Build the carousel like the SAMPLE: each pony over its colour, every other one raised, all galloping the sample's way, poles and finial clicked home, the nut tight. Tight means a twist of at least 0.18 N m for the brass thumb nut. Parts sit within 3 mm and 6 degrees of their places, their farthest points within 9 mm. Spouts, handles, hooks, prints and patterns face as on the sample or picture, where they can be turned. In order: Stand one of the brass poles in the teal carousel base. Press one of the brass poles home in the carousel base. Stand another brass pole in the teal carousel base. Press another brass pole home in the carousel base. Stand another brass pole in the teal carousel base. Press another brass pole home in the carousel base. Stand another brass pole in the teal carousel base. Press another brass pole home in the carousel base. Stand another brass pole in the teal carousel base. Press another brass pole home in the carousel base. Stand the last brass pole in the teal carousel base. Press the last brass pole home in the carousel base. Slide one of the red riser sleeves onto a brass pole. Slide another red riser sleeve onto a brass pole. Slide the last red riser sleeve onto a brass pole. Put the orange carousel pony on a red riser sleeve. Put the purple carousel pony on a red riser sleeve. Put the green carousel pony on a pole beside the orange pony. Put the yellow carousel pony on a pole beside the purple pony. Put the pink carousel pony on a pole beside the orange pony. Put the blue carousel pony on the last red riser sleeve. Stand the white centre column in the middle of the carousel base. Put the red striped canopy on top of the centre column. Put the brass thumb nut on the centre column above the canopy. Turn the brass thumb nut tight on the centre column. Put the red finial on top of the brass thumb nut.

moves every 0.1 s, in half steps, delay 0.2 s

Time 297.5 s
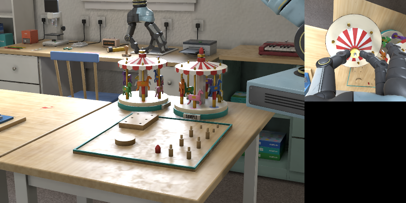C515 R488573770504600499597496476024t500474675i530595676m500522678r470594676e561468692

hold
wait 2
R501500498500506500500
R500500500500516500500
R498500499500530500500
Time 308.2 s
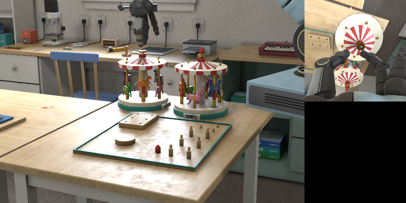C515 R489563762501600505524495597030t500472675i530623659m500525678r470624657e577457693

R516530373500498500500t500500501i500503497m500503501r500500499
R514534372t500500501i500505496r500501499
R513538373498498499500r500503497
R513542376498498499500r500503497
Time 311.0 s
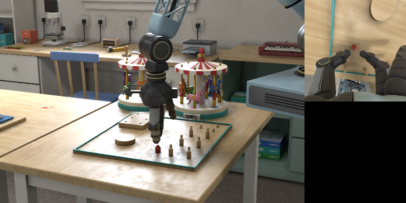C515 R505618620501600507517493598027t500474676i530623658m500523678r470625657e557447631

hold
R500514500
R500528500
R500540500
R500544500t500502500i500501499m500498500
R500538500t500505500m500495500
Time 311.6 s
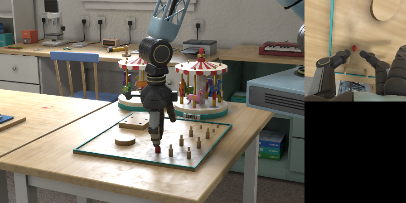C515 R505622620501600507517493598027t500474676i530623658m500523678r470625657e555449631

R500526500t500505500
R500510500t500505500i500502498m500495500
Rt500505500m500495500
Rt500505500m500495500
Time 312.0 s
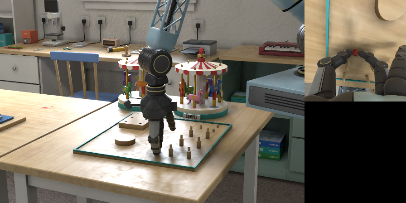C515 R505628620501600507517493598019t500478676i530622659m500519678r470625657e549454629

R502502501t500504499i500502498m500494498r500499501
Rt500507497i500498501m500487495r500495504
Rt500511495i500494505m500482491r500493506
R500500500i500492506r500493506
R500490500t500512496i500494505m500482493r500492506
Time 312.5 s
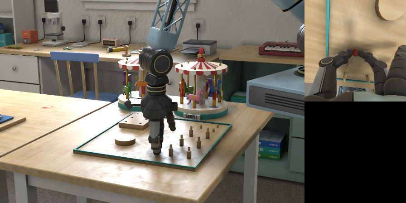C515 R505628620501600506517494598015t500480676i530621661m500517679r470623658e549454629

R500476503i500496503m500482493r500492506
R499462512i500498501r500492506
R498450526i500498501r500492505
R494438555r500492505e546466553
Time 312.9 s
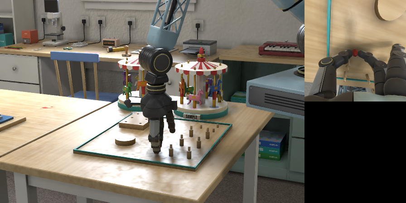C515 R505626620501600507517493598013t500481676i530610669m500517678r470614666e551452629

R492430583i500496502e557464568
R490428606i500495503r500494503
R488430612i500495503
R486434614i500495503r500495502
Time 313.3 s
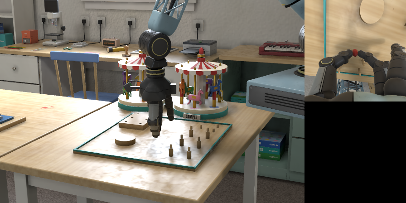C515 R504614630500600507517493598013t500481676i530607670m500517678r470605672e560445638

R488438618r500495502
R487440619r500495502
R487442619
R486444621
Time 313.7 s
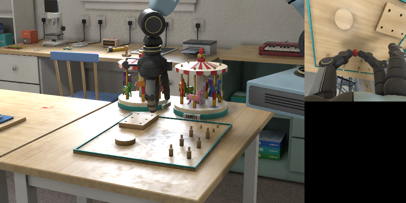C515 R501601653501600507517493598013t500481676i530601674m500517678r470599674e571440650

R487446619e529498546
R486446621
R488448622
R488450622
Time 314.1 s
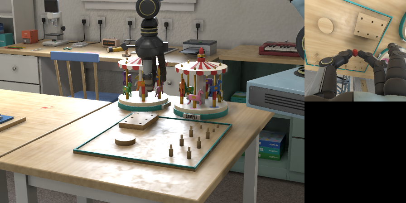C515 R498589678501600507517493598013t500481676i530601674m500517678r470596676e579439659

R488450622
R487452624
R487454624500500500500
R485456625
